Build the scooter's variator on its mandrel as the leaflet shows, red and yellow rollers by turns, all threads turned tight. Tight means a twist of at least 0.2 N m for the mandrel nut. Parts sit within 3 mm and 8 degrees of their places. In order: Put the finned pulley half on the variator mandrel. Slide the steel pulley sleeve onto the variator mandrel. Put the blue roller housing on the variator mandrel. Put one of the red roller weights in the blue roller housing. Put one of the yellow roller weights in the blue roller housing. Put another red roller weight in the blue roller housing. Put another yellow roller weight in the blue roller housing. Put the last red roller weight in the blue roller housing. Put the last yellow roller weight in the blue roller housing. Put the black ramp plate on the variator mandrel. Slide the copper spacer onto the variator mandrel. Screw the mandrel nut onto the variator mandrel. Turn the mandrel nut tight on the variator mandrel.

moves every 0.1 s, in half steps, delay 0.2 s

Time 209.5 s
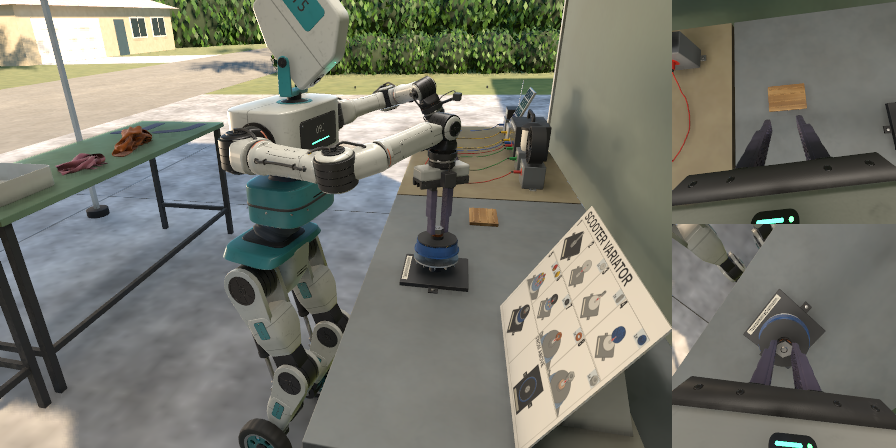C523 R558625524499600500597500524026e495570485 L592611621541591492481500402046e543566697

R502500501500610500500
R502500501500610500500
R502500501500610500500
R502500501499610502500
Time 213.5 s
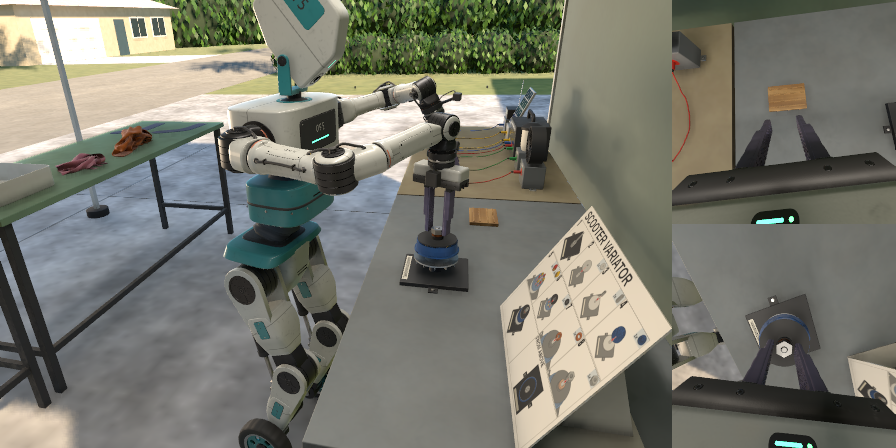C523 R558625524500600500578500438038e495570485 L592611621541591492481500402046e543565697

R500500500500508500500
R500500500500544500500
R500500500500584500500
R500500500500604500500
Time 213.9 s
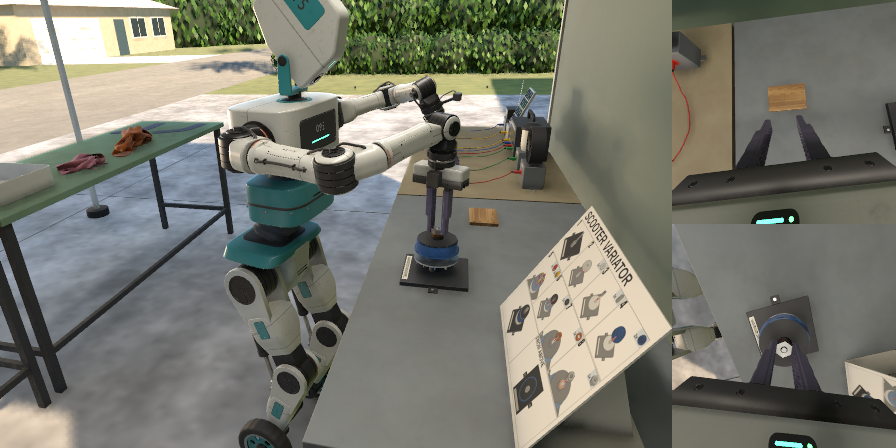C523 R558625524500600500577500436026e495570485 L592611621541591492481500402046e543565697

R500500500500608500500
R500500500500608500500
R500500500500608500500
R500500500500608500500
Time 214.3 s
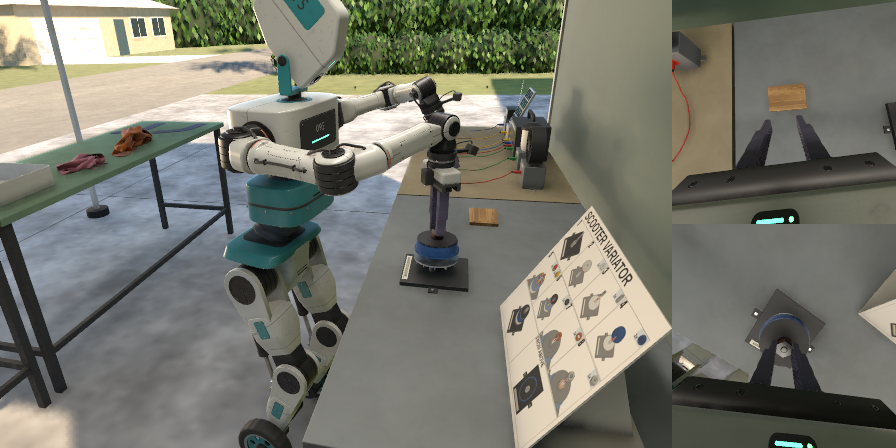C523 R558625524500600500510500401026e495571485 L592611621541591492481500402046e543565697

R500500500500606500500
R500500500500606500500
R500500500500604500500
R500500500500586500500
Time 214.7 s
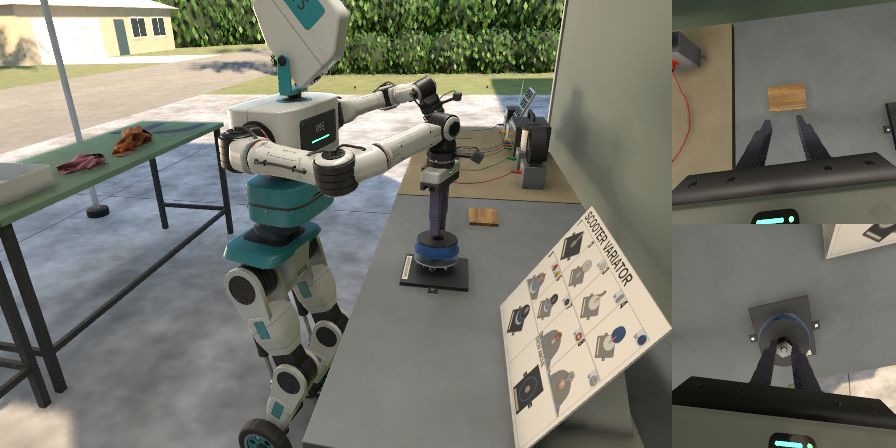C523 R558625524500600500435500424026e495571485 L592611621541591492481500402046e543565697

R500500500500564500500
R500500500500554500500
R500500500500554500500
R500500500500554500500
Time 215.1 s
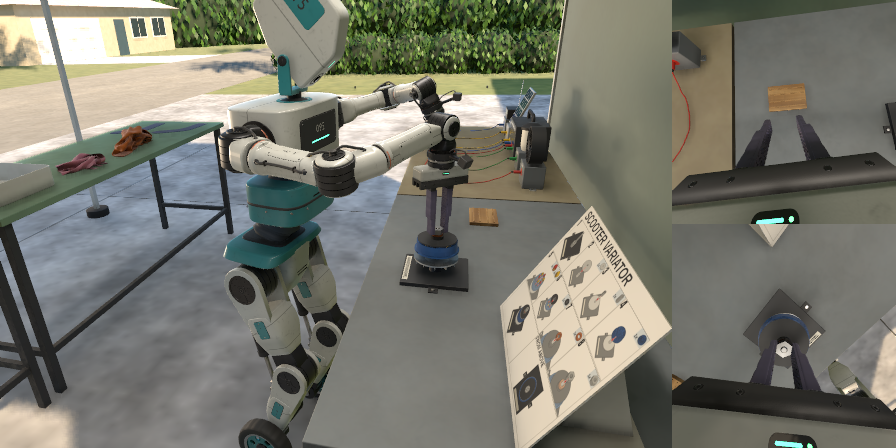C523 R558625524500600500404500473026e495572485 L592611621541591492481500402046e543565697

R500500500500554500500
R500500500500554500500
R500500500500550500500
R500500500500534500500
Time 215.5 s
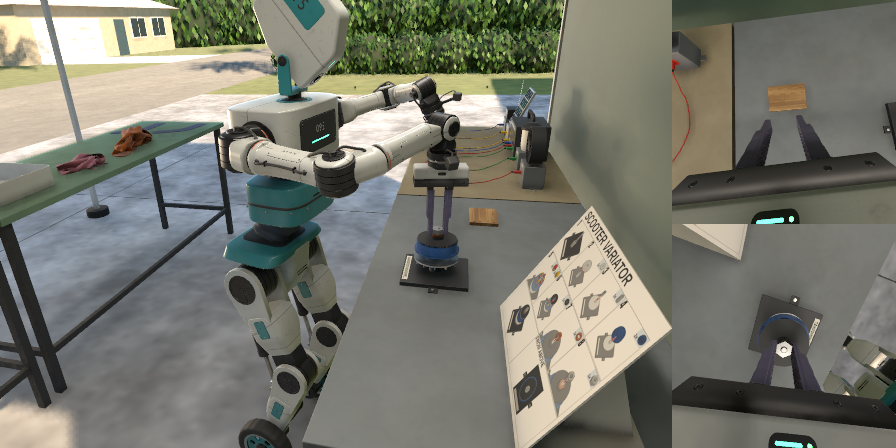C523 R558625524500600500401500512026e495572485 L592611621541591492481500402046e543565697

hold
hold
R500500500502504501514
hold
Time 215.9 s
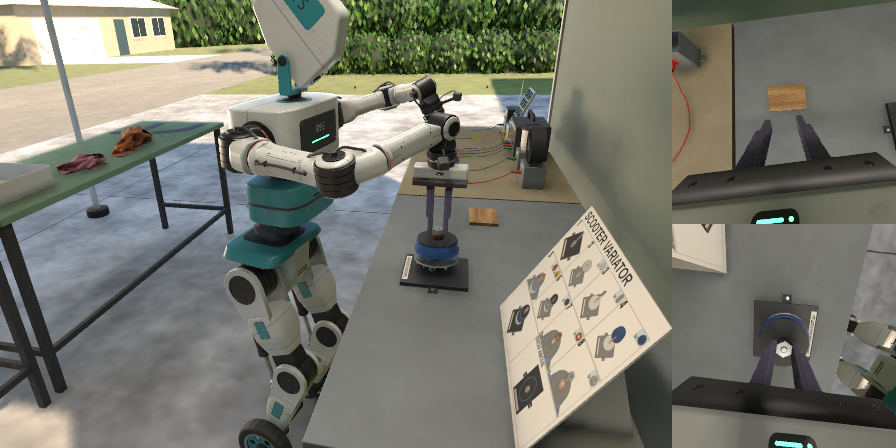C523 R558625524500600500405500530026e495572485 L592611621541591492481500402046e543565697

hold
hold
hold
hold
R500478500498500499500
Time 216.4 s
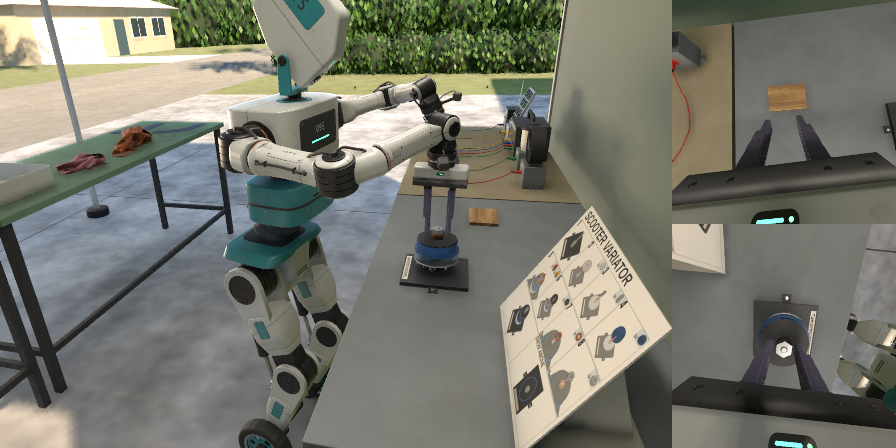C523 R558625524500600501405500531040e495572485 L592611621541591492481500402046e543565697

R497454501498500496540
R487436501498500484540
R474432502499500476540
R455438503497500472540e446476447
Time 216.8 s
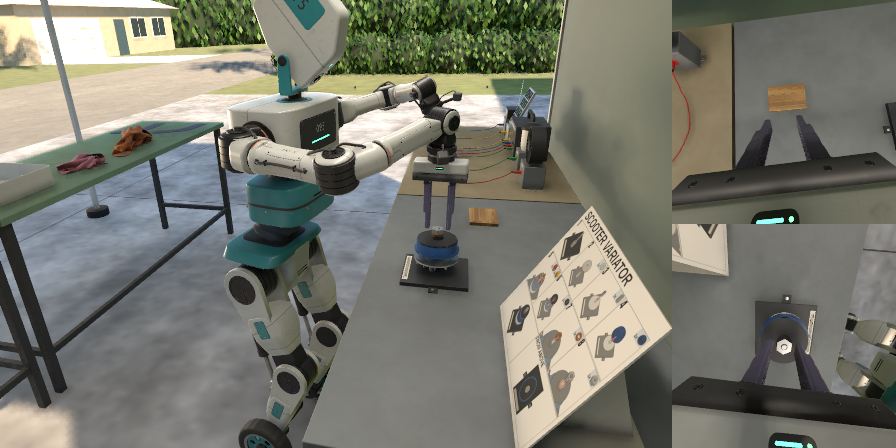C523 R558620524501600500405501531040e495570485 L592611621541591492481500402046e543565697

R442448505497500472540
R442456505498500474540
R449464505500500478540
R461472505500500486531
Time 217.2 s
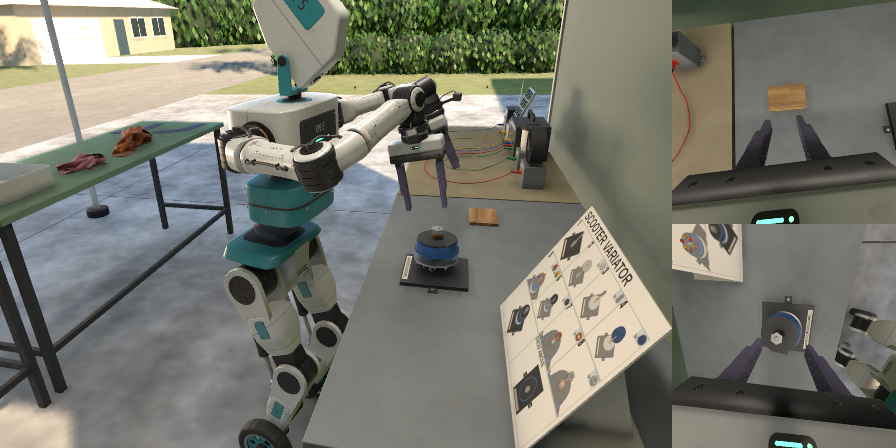C523 R549607525522597498408522531080e485565474 L592611621541591492481500402046e543566697

R472480503499500490500
R483488501500500493500
R490494501
hold
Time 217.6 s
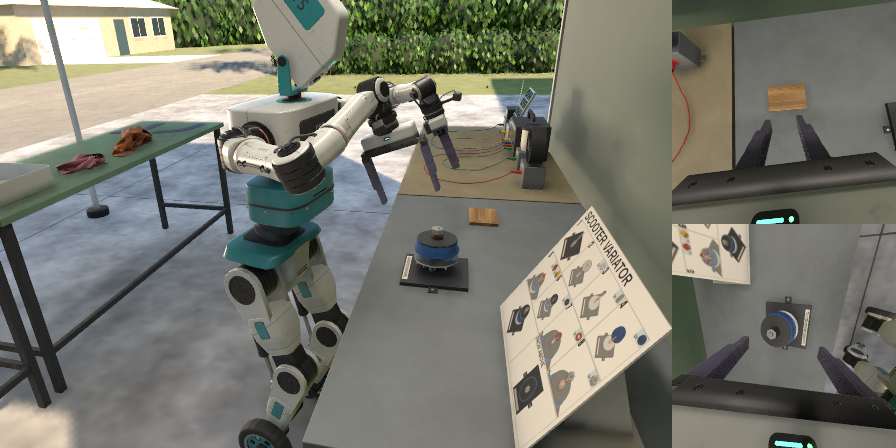C523 R540600525536593497412535531128e477563469 L592611621541591492481500402046e543566697

hold
hold
hold
hold
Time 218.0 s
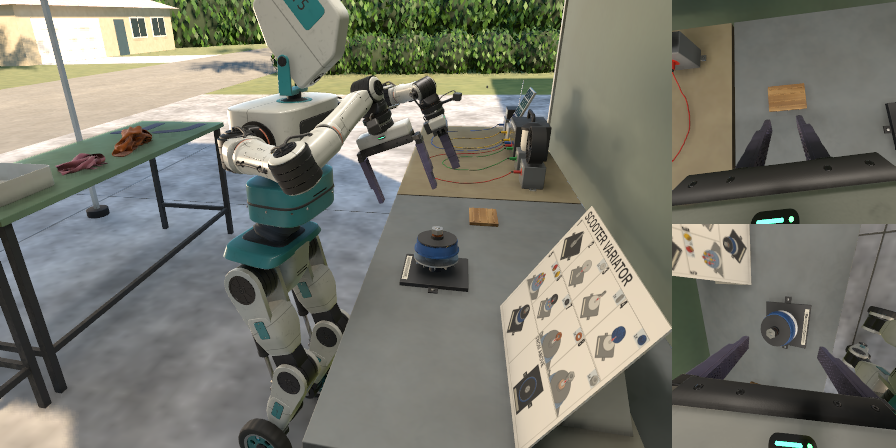C523 R539599525537593497412536531128e476563468 L592611621541591492481500402046e543566697

hold
hold
hold
hold
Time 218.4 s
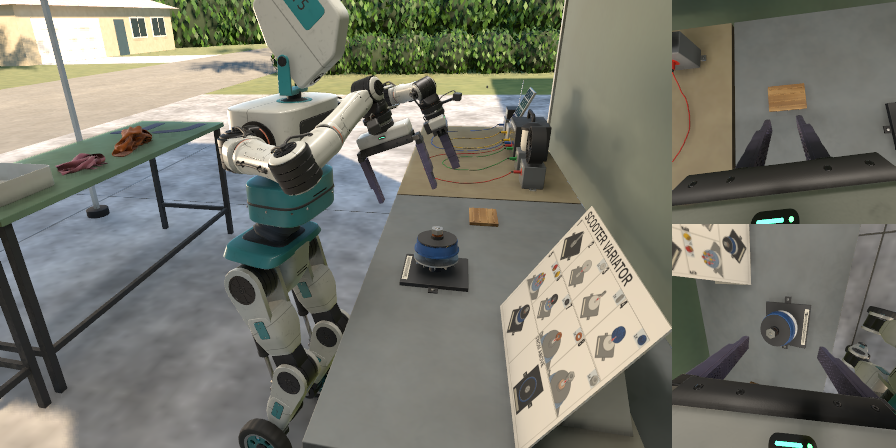C523 R539599525537593497412536531128e476563468 L592611621541591492481500402046e543566697

hold
hold
hold
hold
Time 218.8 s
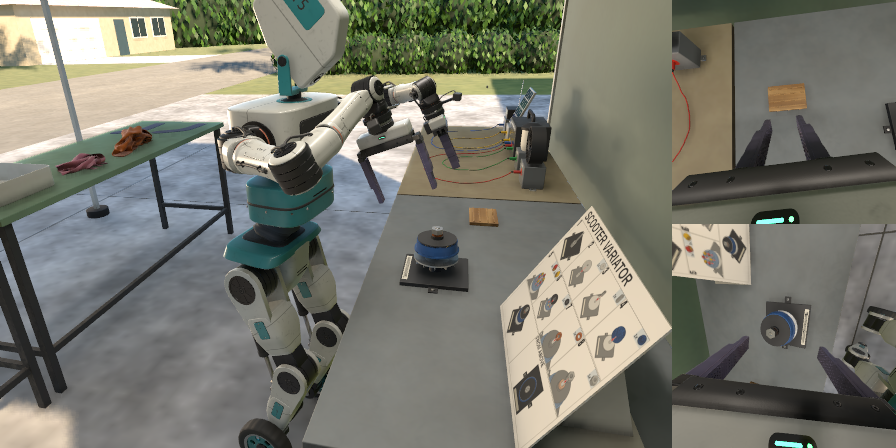C523 R539599525537593497412536531128e476563468 L592611621541591492481500402046e543566697

done
